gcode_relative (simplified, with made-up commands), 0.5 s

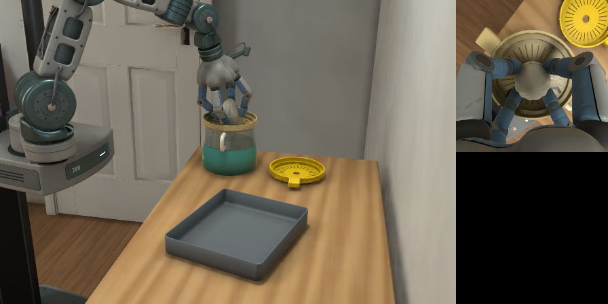R 468 255 153, 19 25 -95, 15 -96 -22, 47, tips 0 -32 156, 33 0 157, 0 33 157, -32 0 157. Camera 981 -1012 583, -35 86 -37, 92 38 1

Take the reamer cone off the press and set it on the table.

G91 G1 X0.2 Y0.2 Z14.3 A0.0 B0.0 C0.0 S30.7
